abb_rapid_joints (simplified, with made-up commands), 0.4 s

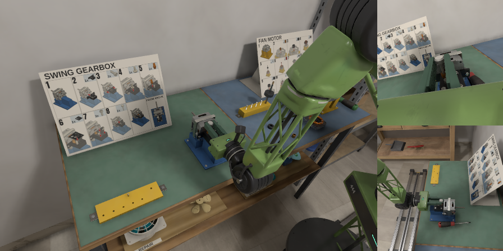R joints -10 40 133 -118 89 -5, 782 -84 145, 62 -79 4, -79 -62 -1, 19. Torso joints 562. Base. Camera 794 536 680, 7 -74 -67, -98 -16 8
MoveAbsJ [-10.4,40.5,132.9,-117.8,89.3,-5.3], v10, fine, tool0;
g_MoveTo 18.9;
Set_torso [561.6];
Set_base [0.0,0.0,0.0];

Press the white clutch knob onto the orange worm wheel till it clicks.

MoveAbsJ [-10.5,40.2,132.9,-117.7,89.0,-5.6], v10, fine, tool0;
g_MoveTo 0.2;
Set_base [0.1,0.0,0.0];
